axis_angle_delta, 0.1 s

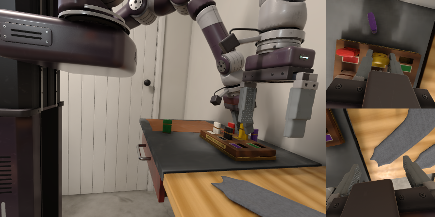R 375 -315 931, 0 0 -100, 0 -100 0, 94. L 521 -92 866, 38 1 -93, 0 -100 0, 35. Base. Camera 122 -559 978, 23 97 -12, 97 -23 7

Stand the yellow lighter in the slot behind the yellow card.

right position: 0.0 0.0 0.0; rotation: -1.00 -0.05 0.01 0.1
left position: 0.0 0.0 -1.0; rotation: -0.52 -0.85 0.11 0.1; gripper: 2.5
base: 0.0 0.0 0.0
